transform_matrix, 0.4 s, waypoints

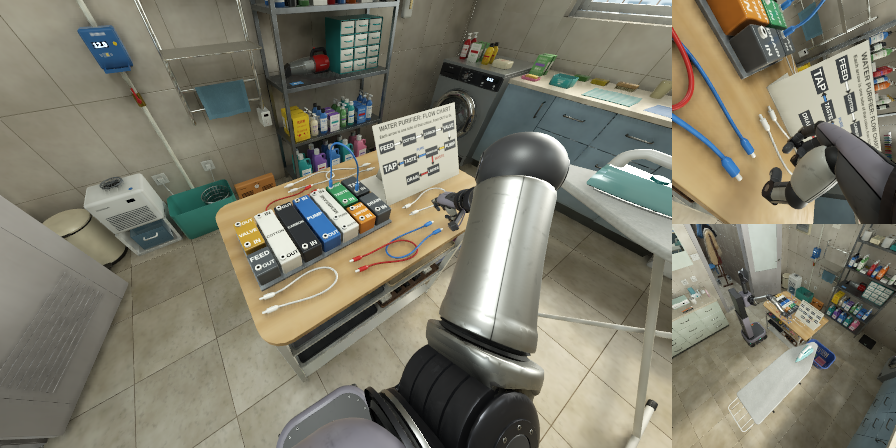R 412 -599 844, 3 -31 -95, 100 -1 4, 14, tips 14 21 90, 14 58 92, 5 36 62, -8 34 55. Base. Head -28 48. Camera 120 -40 1375, 59 -32 -74, -47 -88 0
matrix: 0.024 0.999 0.030 0.412 0.950 -0.014 -0.311 -0.599 -0.310 0.036 -0.950 0.844; gripper: 0.014; thumb: 0.014 0.021 0.090; index: 0.014 0.058 0.092; middle: 0.005 0.036 0.062; ring: -0.008 0.034 0.055
base: 0.000 0.000 0.000
head: -0.494 0.836

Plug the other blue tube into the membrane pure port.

matrix: 0.023 0.999 0.027 0.406 0.941 -0.013 -0.338 -0.599 -0.338 0.034 -0.941 0.787; thumb: 0.015 0.021 0.091; index: 0.015 0.057 0.092
head: -0.492 0.836
